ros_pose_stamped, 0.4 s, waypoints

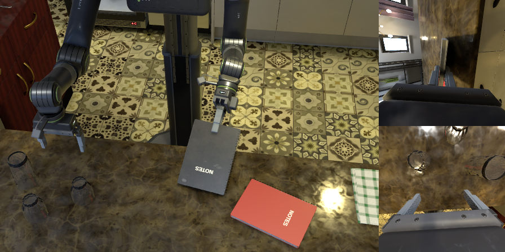R 641 -235 130, 0 0 -100, 0 -100 0, 110. L 496 208 102, 85 -15 -50, -50 9 -86, 13. Camera 1482 296 1175, -67 -12 -73, -15 99 -2
right_pose: {position: {x: 0.6408, y: -0.2350, z: 0.1298}, orientation: {x: 1.000, y: 0.000, z: -0.001, w: 0.000}}
right_gripper: {position: 0.1100}
left_pose: {position: {x: 0.4957, y: 0.2082, z: 0.1022}, orientation: {x: -0.556, y: 0.666, z: -0.382, w: 0.319}}
left_gripper: {position: 0.0127}

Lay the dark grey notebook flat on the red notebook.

right_pose: {position: {x: 0.6407, y: -0.2350, z: 0.1299}, orientation: {x: 1.000, y: 0.000, z: -0.001, w: 0.001}}
left_pose: {position: {x: 0.5209, y: 0.2250, z: 0.1385}, orientation: {x: -0.608, y: 0.614, z: -0.357, w: 0.355}}
left_gripper: {position: 0.0004}
